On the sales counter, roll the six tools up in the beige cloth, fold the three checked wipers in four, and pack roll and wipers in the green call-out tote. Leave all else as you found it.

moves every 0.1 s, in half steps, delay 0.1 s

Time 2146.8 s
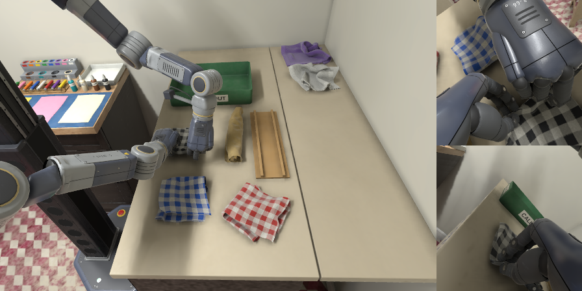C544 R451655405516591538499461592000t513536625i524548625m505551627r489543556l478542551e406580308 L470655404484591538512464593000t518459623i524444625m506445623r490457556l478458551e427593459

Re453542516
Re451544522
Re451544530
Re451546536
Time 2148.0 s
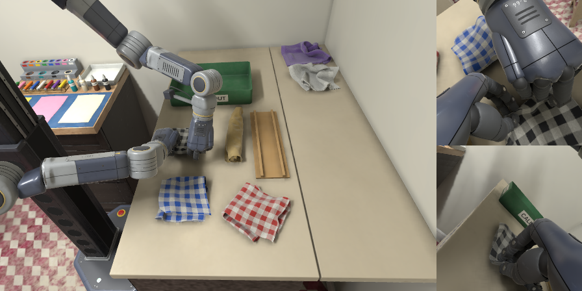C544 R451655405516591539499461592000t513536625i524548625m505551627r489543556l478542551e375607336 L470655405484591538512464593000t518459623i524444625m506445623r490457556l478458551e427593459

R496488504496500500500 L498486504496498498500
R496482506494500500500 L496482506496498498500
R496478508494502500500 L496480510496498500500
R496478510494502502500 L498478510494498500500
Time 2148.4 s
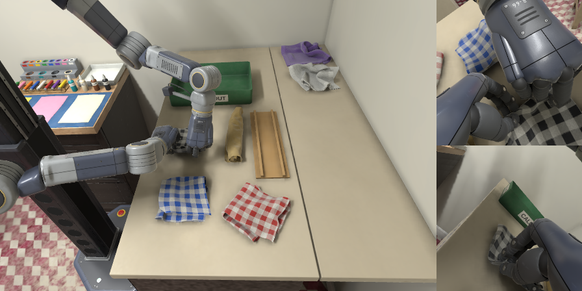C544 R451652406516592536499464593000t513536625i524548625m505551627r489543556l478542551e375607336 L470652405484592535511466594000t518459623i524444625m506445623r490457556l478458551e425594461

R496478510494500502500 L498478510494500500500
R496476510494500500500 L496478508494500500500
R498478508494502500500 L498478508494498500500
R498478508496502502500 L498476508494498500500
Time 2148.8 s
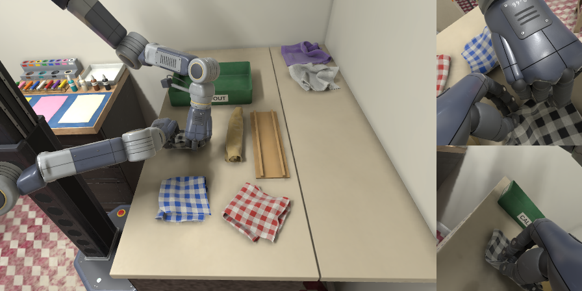C544 R450647408516594531500469595000t513536625i524548625m505551627r489543556l478542551e377606334 L470647407484594530510471595000t518459623i524444625m506445623r490457556l478458551e423596464

R496476508496500502500 L496476508
R496476512494500500500 L496476512496500500500
R497476514494502500500 L497476514494500500500
R497474516 L499474516494498500500
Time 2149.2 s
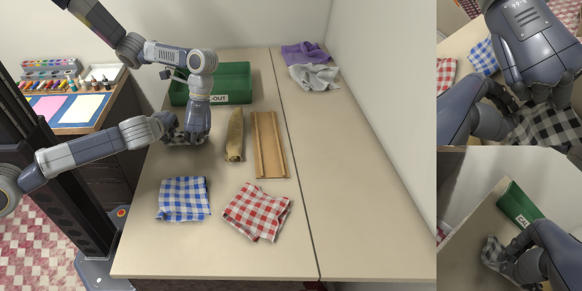C544 R450643410515595527500472596000t513536625i524548625m505551627r489543556l478542551e379606333 L469642409484595527509474596000t517459623i524444625m506445623r490457556l478458551e422596466

R497474518496500500500 L499472518
R497472520496500500500 L499472520498500500500
R497472520496500502500 L499472520496500500500
R499472520496500500500 L499472520496500500500
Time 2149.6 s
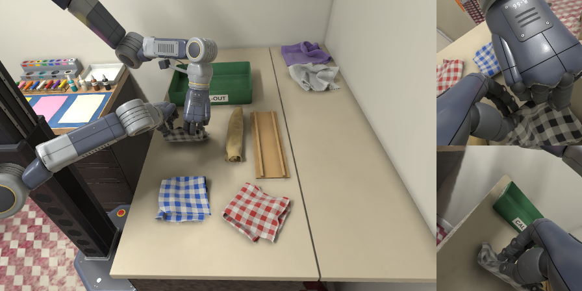C544 R450636414515596524501476597000t513536625i524548625m505551627r489543556l478542551e385605332 L469636413484596523508478597000t518459623i524444625m506445623r490457556l478458551e421597469

R499472520496500500500 L499472520496498500500
R497472520496502500500 L499472520496498502500
R497472520 L499472520496500502500
R497472522498500500500 L499472520
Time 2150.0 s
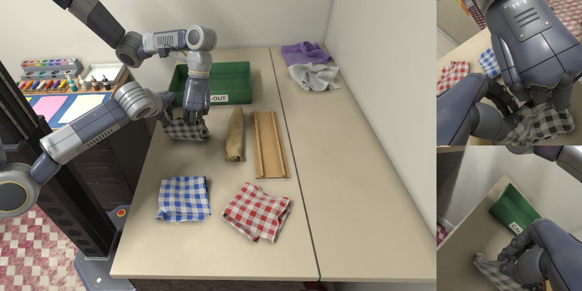C544 R450631417515597521502479598000t513536625i524548625m505551627r489543556l478542551e390604332 L470631416484597520507481598000t518459623i524444625m506445623r490457556l478458551e421597470

R499472522496500500500 L499472522498500500500
R499472524 L499472524498498500500
R499472526 L499472528498500500500
R499474530 L499472530
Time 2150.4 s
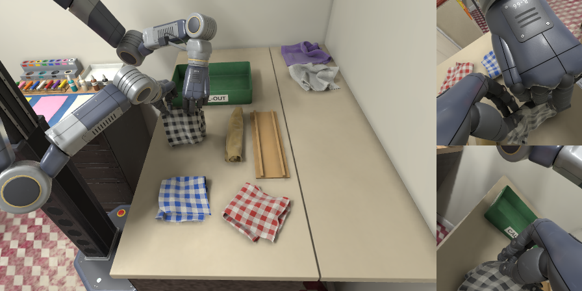C544 R451624423515597519502481598000t513536625i524548625m505551627r489543556l478542551e399601332 L470624422484597518507483598000t518459623i524444625m506445623r490457556l478458551e421597473

R499474532498500500500 L499472532
R499474532 L501472532
R499474532 L501474532
R499474532 L499474534e509490522
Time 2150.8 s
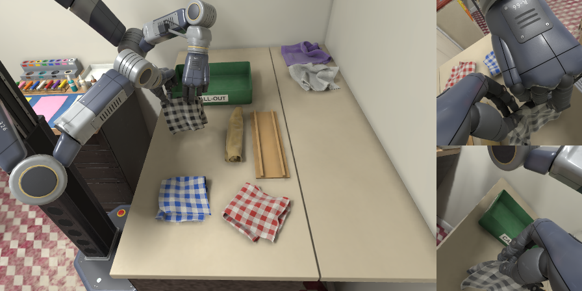C544 R451619429514597517502482598000t513536625i524548625m504551627r489543556l478542551e406599334 L470619428484597517507484598000t518459623i524444625m506445623r490457556l478458551e421596475

R499472534 L499472532e511486530
R499472534 L501472532e513482535
R499474532 L499474532e511482534
R499474532 L499474534e509480534
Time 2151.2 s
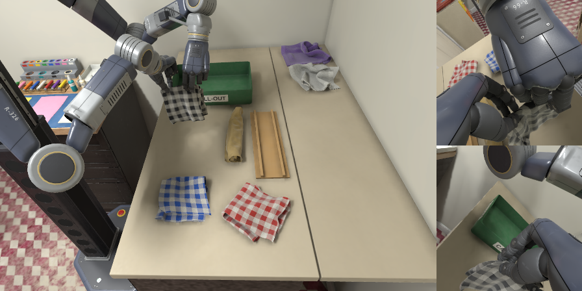C544 R451613437514597517502482598000t514536625i524548625m504551627r489543556l478542551e414595338 L470613436484597517507484598000t518459623i524444625m506445623r490457556l478458551e423594481

R499474534 L499474534e509478536
R499478536 L501476536e509478538
R499480538502500500500 L501480538e507478538
R498482542504500500500 L500482540502500500500e505476538
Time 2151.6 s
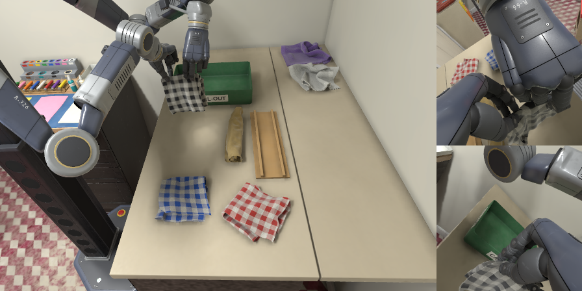C544 R452608444514597517502482598000t514536625i524548625m504551627r489543556l478542551e421591343 L471607444484597518507483598000t518459623i524444625m506445623r490457556l478458551e424590489

R498484544504500498500 L500482544e502474540
R498486544e513496539 L500484546502500500500e500474540
R500486544504500500500 L500486544504500500500e498474540
R498488546504500500500 L498486544e498472540
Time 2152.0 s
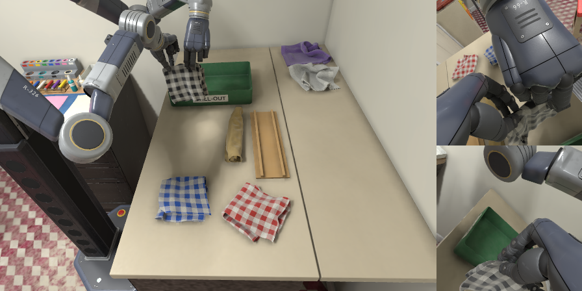C544 R452604455515597519502480598000t514536625i524548625m504551627r489543556l478542551e426589351 L471604454484597519508482598000t518459623i524444625m506445623r490457556l478458551e424585499

R500486544 L500484544502500500500e496470540
R500486544504500498500 L500486544502500500500e497468538
R500486544 L500486544504500500500e495466538
R498488544504500500500 L500486544e497464536
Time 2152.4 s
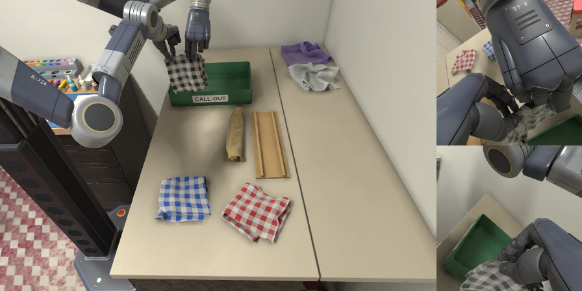C544 R453601465515597522501478598000t514536625i524548625m504551627r489543556l478542551e430585359 L472601464484597521508480598000t518459623i524444625m506445623r490457556l478458551e423578508

R498490544504500500500 L500488544504502500500e493464536
R498492544504500498500 L500492546e493464534
R500492544504500498500 L500492546504500500500e491464532
R500494544506500500500 L498492544504500500500e491464530
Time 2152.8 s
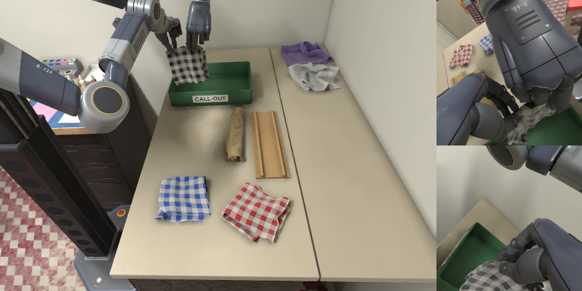C544 R453599477515596524501476597000t514536625i524548625m504551627r489543556l478542551e433581369 L472599476484596524508478597000t518459623i524444625m506445623r490457556l478458551e420569518

R498494544 L498494544504500500500e491464528
R498494544504498498500 L500494544504500498500e491464526
R500494546506498498500 L500494546504500498500e493460524
R500494546506500498500 L500494546504502500500e491460522
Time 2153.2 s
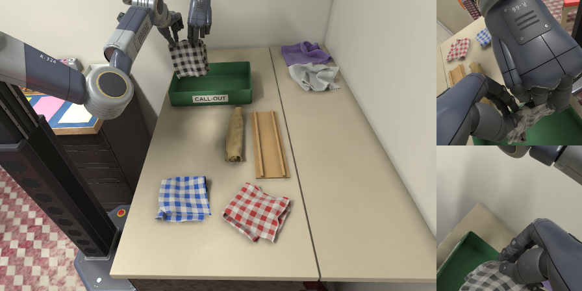C544 R454598487515595527501473596000t514536625i524548625m504551627r489543556l478542551e434578375 L473598485484595526508475596000t518459623i524444625m506445623r490457556l478458551e418563522

R500494544 L500494544504502500500e493460520
R498494542504500500500 L500494544504500500500e493460518
R498496542506500500500 L498494542504500500500e491462516
R499496538 L499494538504500498500e494468512
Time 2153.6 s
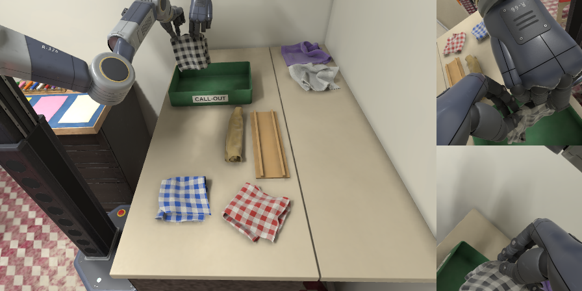C544 R454598497515594529500470596000t514536625i524548625m504551627r489543556l478542551e434575383 L473597496484594529509472596000t518459623i524444625m506445623r490457556l478458551e415554527

R499498534504500498500 L499496534504500498500e498482506
R499496532 L499496532e502490502
R499498528504500500500 L499498530504500500500
R499498526 L499498528
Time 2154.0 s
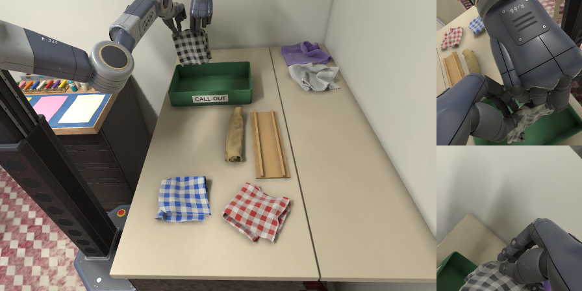C544 R455597506515594532500468595000t514537625i524548625m504550627r489543556l478542551e432572390 L473597505485594531509470595000t517459623i524444625m506445623r490457556l478458551e413549530

R499498528 L499498526502502500500
R499498528502500498500 L499496526502502500500
R497498528504500498500 L499498528
R497498526 L499498528504500498500
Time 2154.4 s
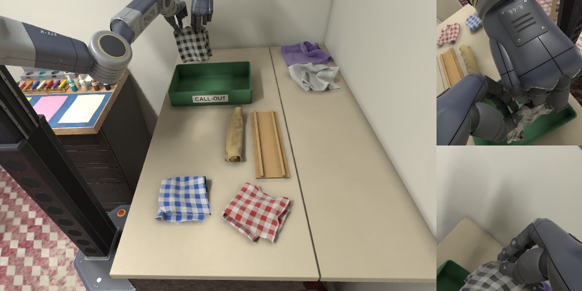C544 R455597514515593534500466594000t514537625i524548625m505550627r489543556l478542551e430568398 L474596513485593533510468594000t517459623i524444625m506445623r490457556l478458551e413548530

R499498526502500500500 L499498528
R499496526504500500500 L499498526
R497498522 L499498522502500500500
R497498516 L497496518
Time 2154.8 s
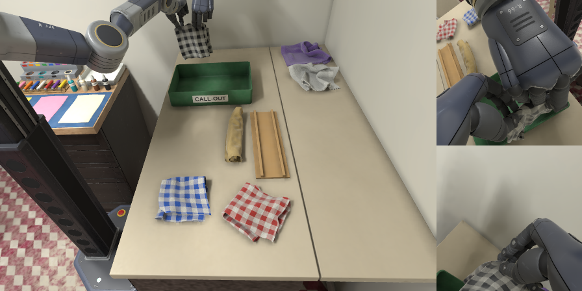C544 R455597520515592535500464593000t514537625i524548625m504550627r489543556l478542551e427565403 L474597519486593535510467594000t517459623i524444625m506445623r490457556l478458551e412548530

R498498510 L498496510
R496498504 L498498504502500500500
R496498500502500498500 L498498500
hold
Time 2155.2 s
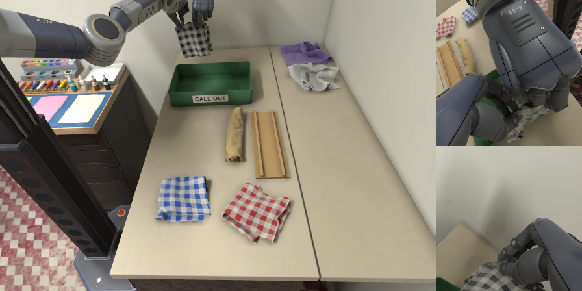C544 R456597524515592536500464593000t514537625i524548625m505550626r489543556l478542551e425563407 L474597522485592536510466593000t517459623i524444625m506445623r490457556l478458551e413547530

hold
hold
hold
hold
R494496494
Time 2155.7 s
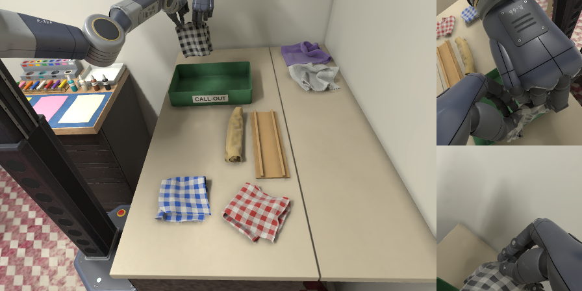C544 R456597524515592536499463593000t514537625i524548625m505550626r489543556l478542551e425564407 L474596522485592536510465593000t517459623i524444625m506445623r490457556l478458551e413547530

L496496496
hold
hold
R496498496
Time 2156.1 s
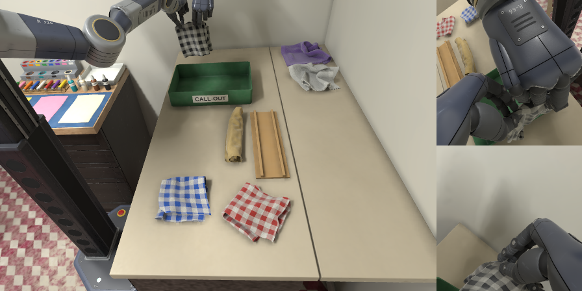C544 R455597523515592536499463593000t514537625i524548625m504550626r489543556l478542551e426564406 L474596522485592536510465593000t517459623i524444625m506445623r490457556l478458551e412547530

hold
hold
hold
hold
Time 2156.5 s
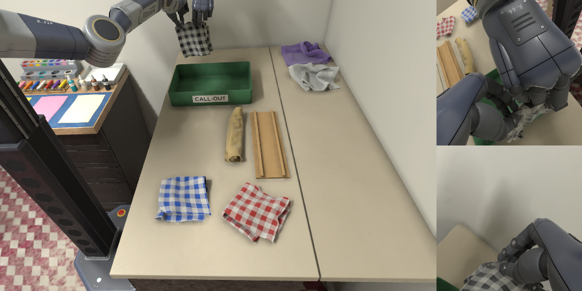C544 R456597523515592536499463593000t514537625i524548625m504550626r489543556l478542551e426564406 L474596522485592536510465593000t517459623i524444625m506445623r490457556l478458551e412547530

hold
hold
hold
hold
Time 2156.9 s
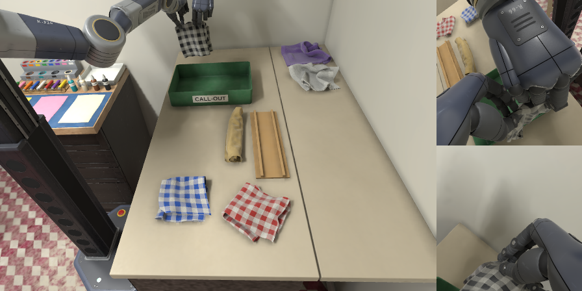C544 R456597523515592536499463593000t514537625i524548625m504550626r489543556l478542551e426564406 L474596522485592536510465593000t517459623i524444625m506445623r490457556l478458551e412547530

hold
hold
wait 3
L498500498
R496498498 L498500500
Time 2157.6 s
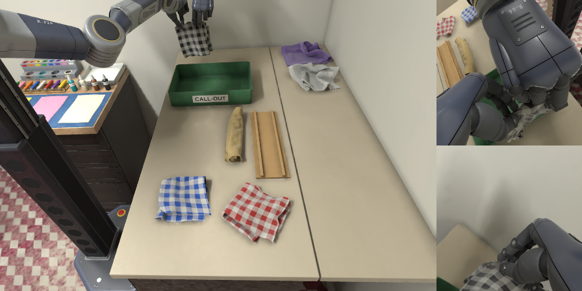C544 R456597523515592536499463593000t514537625i524548625m504550626r489543556l478542551e426564406 L474596522485592536510465593000t517459623i524444625m506445623r490457556l478458551e412547530

R496500502502498500500 L498502504
R494502504 L498502506502502500500e506494498
R494502506502500500500 L500504508e506492498
R496502508502500500500 L500504508502500500500
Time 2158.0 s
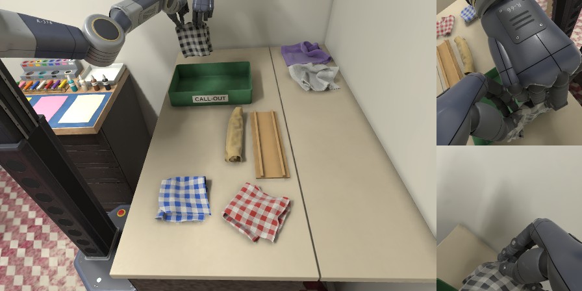C544 R455598524515592537499463593000t514537625i524548625m504550627r489543556l478542551e425564407 L474597523485592536510465593000t518459623i524444625m506445623r490457556l478458551e413547530

R494502506504500500500 L500504506502500500500
R494500504 L500502506
R494500502 L498502502502502498500
R494498500m501489494 L498500500
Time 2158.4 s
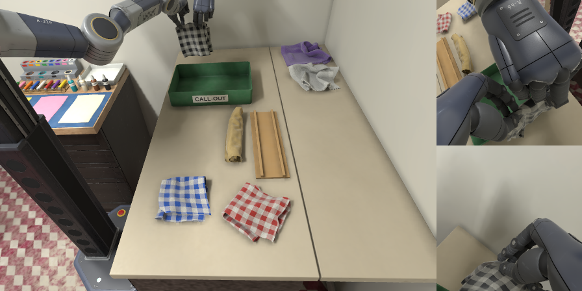C544 R455599526515591539499461592000t514537625i524548625m504550627r489543556l478542551e423563409 L475598526485592537511464593000t518459623i524443625m506445623r490457556l478458551e413546530

hold
hold
Rt502523492
hold
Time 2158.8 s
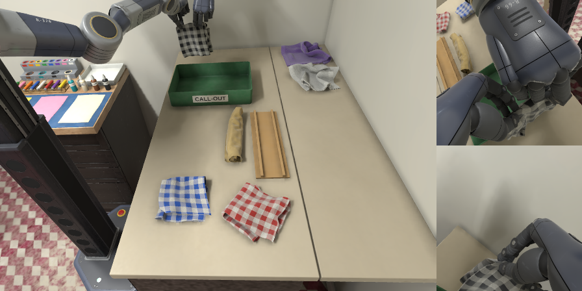C544 R456599527515591539499461592000t515536626i524548625m509551627r489543556l478542551e423563410 L474599526486591538511463592000t518459623i524443625m506445623r490457556l478458551e413546530

hold
R492500498 L498500498
R492510498e496508506 L498510498e506510496
R492526496e496526504 L498526496e506526496
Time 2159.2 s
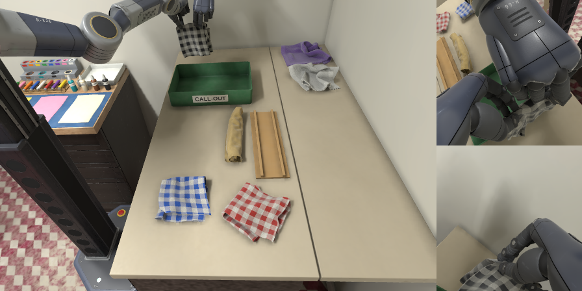C544 R456599527515591539499461592000t515537626i524548625m509551627r489543556l478542551e423563410 L475599526486591538511463592000t518459623i524443625m506445623r490457556l478458551e413546530

R494540496e496536504 L500540496e506540496
R494548498e494540506 L500548498e506546496
R494548498e496542506 L500546498e506544496
R492542496e498542504 L498540496e506542496
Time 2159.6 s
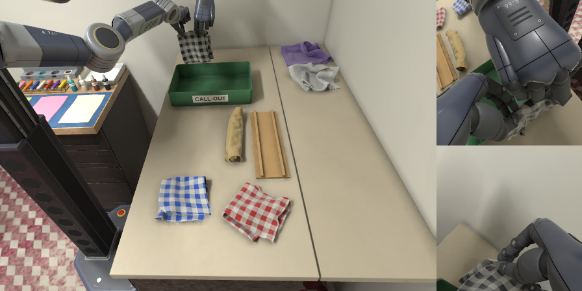C544 R456609527515591539499461592000t515537626i524548625m509551627r489543556l478542551e422573410 L475609526486591538511463592000t518459623i524443625m506445623r490457556l478458551e413557530

R492536496e498538502 L498534496e506540496
R492534496e498536504 L498534496e506538496
R492532496e498536504 L498534496e506536496
R492534498e498534504 L500534498e506536496
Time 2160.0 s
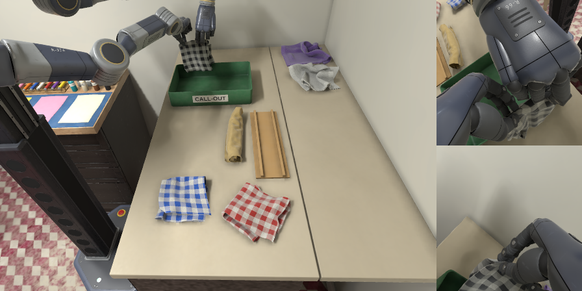C544 R456618527515591539499461592000t514537626i524548625m509551627r489543556l478542551e422582410 L474618526486591538511463592000t518459623i524443625m506445623r490457556l478458551e413566530

R494530498e500534504 L500530498e506534498
R494518498e502528502 L500518496e506526498
hold
R492496496500498500500 L498496496
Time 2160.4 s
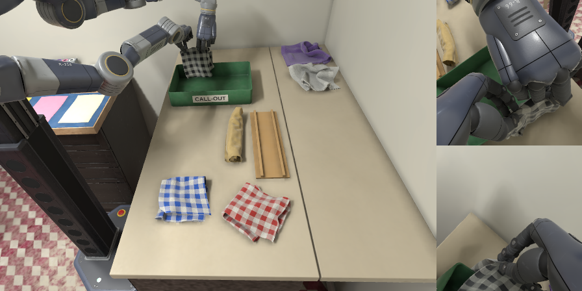C544 R456624527515591539499461592000t514537626i524548625m509551627r489543556l478542551e423588410 L475624526486591538511463592000t518459623i524443625m506445623r490457556l478458551e413571530

hold
R492500496
hold
hold
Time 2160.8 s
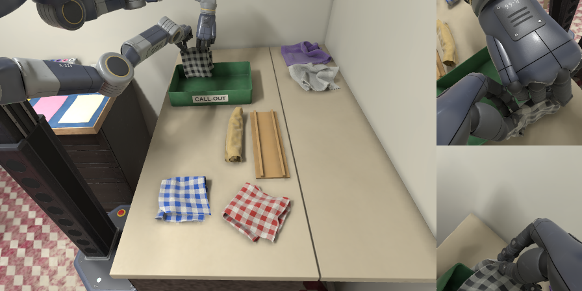C544 R455623527515591539498461592000t514537626i524548625m509551627r489543556l478542551e423588410 L474624526486591538511463592000t518459623i524443625m506445623r490457556l478458551e413571531

hold
R492500494
R492500492 L498500494
R492504490 L498502490
